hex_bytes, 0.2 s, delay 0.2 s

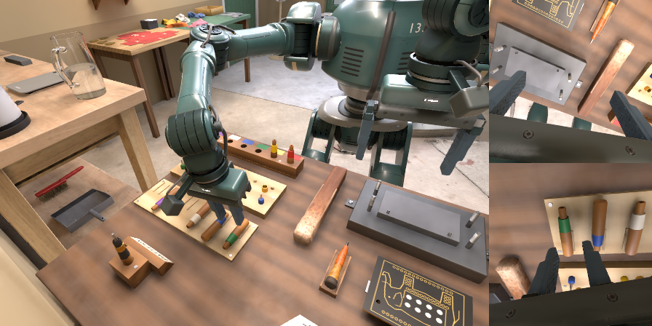R -48 397 343, 17 98 9, -89 12 44, 31. L 236 255 327, 0 100 0, -93 0 37, 110. Base. Camera 455, -3 61 79, 100 5 0

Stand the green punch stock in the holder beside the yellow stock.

82D7DF8037C579C87CB6D800800800800800800000800800800
